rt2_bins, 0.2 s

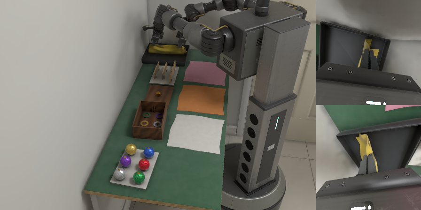R 654 72 89, 42 4 -91, -72 62 -31, 2. L 770 206 88, 42 4 -91, 72 -63 30, 3. Base. Camera -1037 1121 1120, 71 -36 -61, -48 -88 -4

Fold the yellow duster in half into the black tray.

0 120 135 118 131 131 128 255 120 135 118 131 131 128 242 128 128 128
